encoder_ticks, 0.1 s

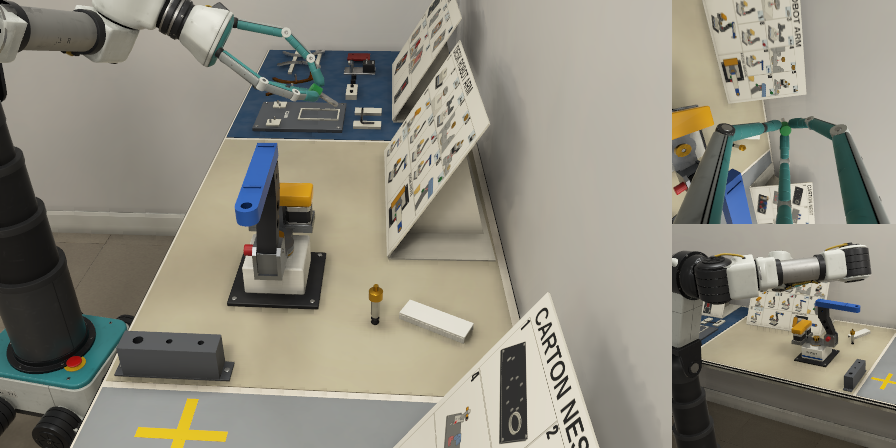R joints 92 43 -113 126 13 -67 136, 669 -55 324, 85 16 -50, 50 -52 69, 13, tips 0 -11 199, 12 7 201, -12 8 200. Torso joints 421. Base. Camera 911 -950 686, -19 82 -55, 98 22 -1
3096,2539,760,3477,2196,1284,3596,13,0,-11,199,12,7,201,-12,8,200,421,0,0,2048

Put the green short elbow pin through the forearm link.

3069,2607,683,3534,1919,1245,3536,0,0,-5,197,5,2,198,-4,2,197,420,0,0,2048
